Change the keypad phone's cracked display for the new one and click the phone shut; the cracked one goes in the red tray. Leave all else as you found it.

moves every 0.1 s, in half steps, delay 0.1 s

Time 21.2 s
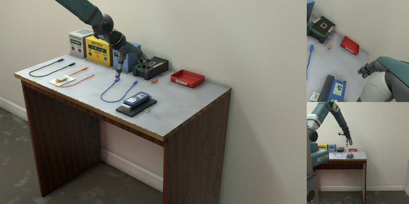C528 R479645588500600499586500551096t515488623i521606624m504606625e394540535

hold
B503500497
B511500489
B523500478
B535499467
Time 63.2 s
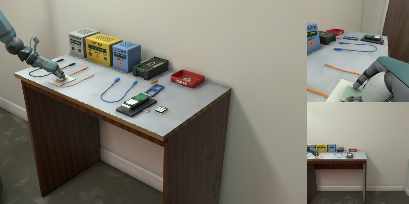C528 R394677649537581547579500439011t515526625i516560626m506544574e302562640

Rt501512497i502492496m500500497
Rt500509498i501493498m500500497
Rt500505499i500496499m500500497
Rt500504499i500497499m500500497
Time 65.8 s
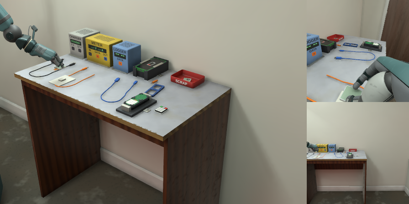C528 R394663649536581547579500439009t515528624i516560625m507544567e296553639

B519500507
B529500510
B538500514
B546501517
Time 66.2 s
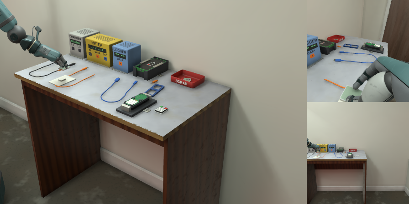C528 R400663646535581547580500440009t515528624i516560625m507544567e301553636

B553501520
R500500502 B559501521
B564501523
B567502525
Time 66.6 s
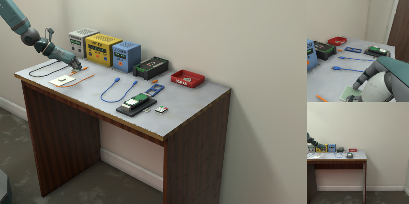C528 R420663640532581550584500446009t515528624i516560625m507544567e323553621

B568502525
B568502524
B566501523
R500500500 B563501522
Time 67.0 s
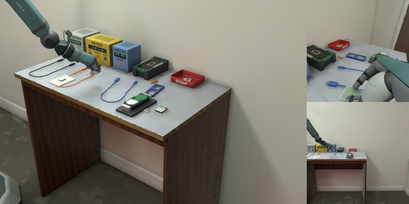C528 R441663635528581552588500453009t515528624i516560625m507544567e347553609

B559501522
B554501520
B547501517
R500498498 B538501514
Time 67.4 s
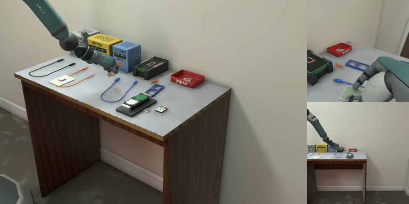C528 R457663632525581554591500458009t515528624i516560625m507544567e362553602

B529501510
R498498500 B520500506
B510500503
hold
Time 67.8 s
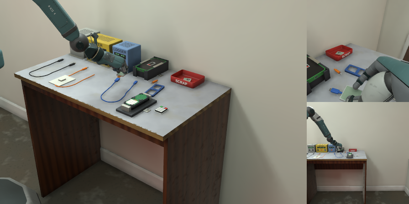C528 R466663630524581554592500460009t515528624i516560625m507544567e373553597

hold
hold
hold
hold
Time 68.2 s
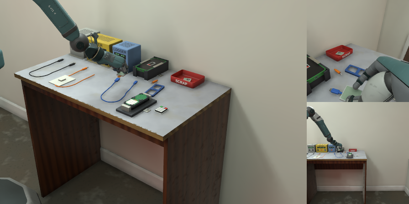C528 R466663631524581554592500461009t515528624i516560625m507544567e373553597

hold
R507500489500502500500
R515500474500506500500
R524500454502510500500
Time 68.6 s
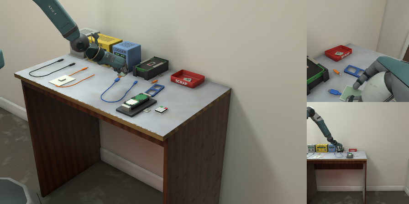C528 R467663628524581554591500459009t515528624i516560625m507544567e374553596

R534500437502512500500
R542500422500514500500
R547500413502516498500
R548498411502518498500
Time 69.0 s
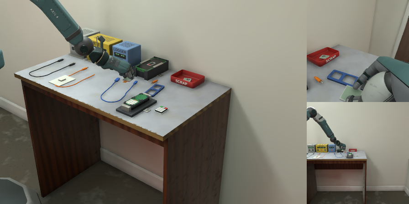C528 R476663613531580552586500449009t515528624i516560625m507544567e377556590

R546500411502516500500
R543506415502516500500
R538512424502514498500
R526524450500508498500
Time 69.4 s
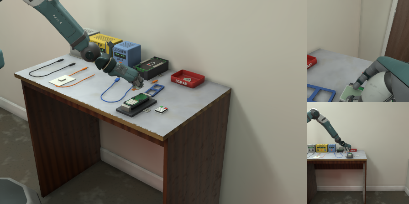C528 R486664596537579549580500440009t515528624i516560625m507544567e381561582

R509530477
R501520492
hold
R500500498
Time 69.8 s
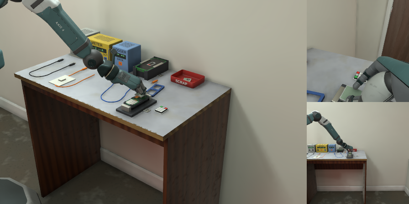C528 R487669593538579548579500439009t515528624i516560625m507544567e383564581

hold
R500502500
R500506498501500492500
R498512498500500486500
R498512498
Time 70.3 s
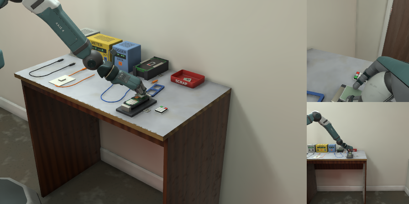C528 R487669592540578548579498439009t515528624i516560625m507544567e383565581

R498510500
R498504502501500504500
R497502505501500508500t500505499i501495499
R498502502502500512500t500506499m500500499
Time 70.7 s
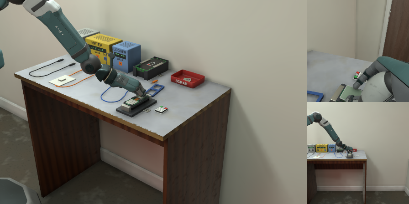C528 R487671592542577548579496439009t516529624i516561625m507544567e384566581

R500502500500500512500t500506499i501492498m500501497
R499502496499500508500t500507498i501491497m500500497
R499502492t500508498i501490497m500500497
Ri501490497m500500498
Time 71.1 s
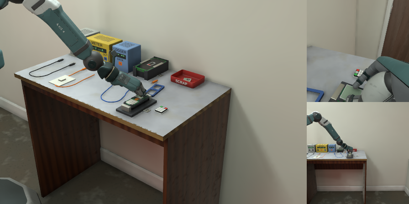C528 R486671593536580548579501439008t516529624i516561626m507545565e383565581

hold
R500502500t500508498i501491497
R500502502t500505499i500495498
Rt500504499i500496499m500500501
Rt500505499i500495499m500500502
Rt500506498i501494498m500500501
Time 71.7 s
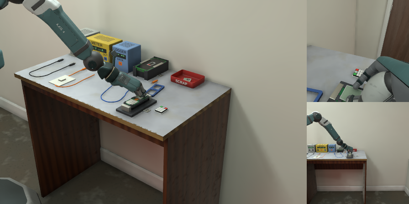C528 R486671592536580548579502438009t516529624i516561625m507545564e384566581

Rt500507498i501492497
Rt500508498
R500500500t500506499i501495499m500500502
R500498500t500501500i500502500m500499505
Rt500498500i500506500m499499508
Ri499507500m499499507
R500498500m500500505
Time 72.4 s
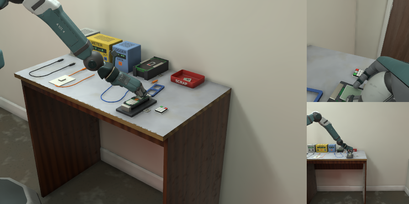C528 R486671592536580548579502438012t515528624i516566625m506543572e383565581

R500496500i500502500
R500490500
R501482496t500497500i500502500
R516476482498502500500
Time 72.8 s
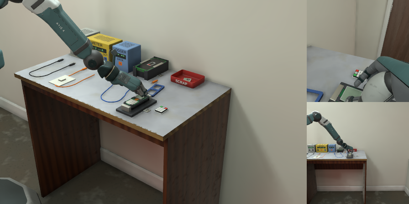C528 R487669592536580548579502438014t515526624i516568625m507543574e383564581

R531474463496502503500
R545482445494504503500
R552496434494504503500
R552512436494504503500
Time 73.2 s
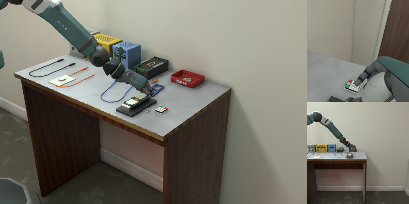C528 R494665583536582545577501437017t515524624i515570625m507543574e384566578

R545522443494502503500
R525532464496502501500
R508536485
R501524496
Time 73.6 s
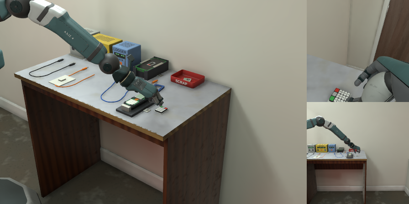C528 R502671574535584542576501435017t515524624i515570625m507543574e388576574

hold
hold
hold
hold
hold
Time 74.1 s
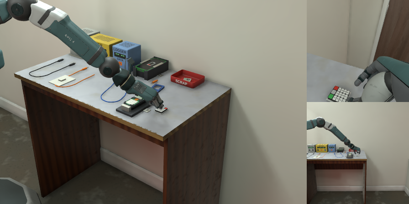C528 R502673573535584542576500435017t515524624i515570625m507543574e388578573

R510504513500498500500
R522512527500496500500
R524522531498494500500
R522528527498494500500
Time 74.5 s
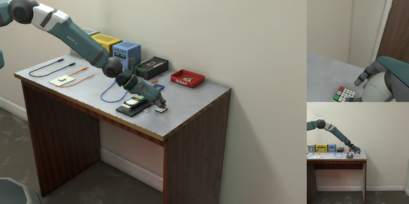C528 R505676578534584542578500437017t515524624i515570625m507543574e390584575

R512524516
R505514505
R500504500
hold
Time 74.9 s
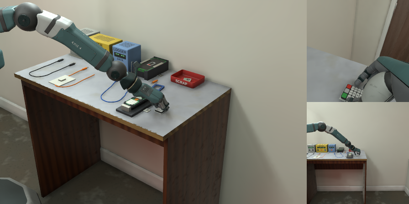C528 R507679580533584542579500439017t515524624i515570625m507543574e391588576

hold
Rt500504500i500496500
hold
Rt500504500i500496500
Rt500504500i500496500
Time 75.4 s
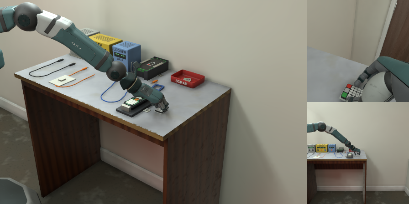C528 R507679580533584542579500439013t515527624i515567625m507543574e391588576

Rt500499500i500499500
Rt500503499i500496499m500500499
Rt500506499i501493498m500500497
hold
Rm500500497
Rm500500497
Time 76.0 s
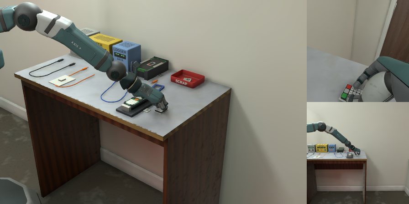C528 R507679580533584542579500439007t516531624i516562625m507544570e391588576

Rt500504499i500495499m500500497
Rt500506498i501494498m500500497
Rt500507498i501493498m500500497
Rt500509497i501491497m500500497
R500498500t500510497i501490497m500500497
R500496500
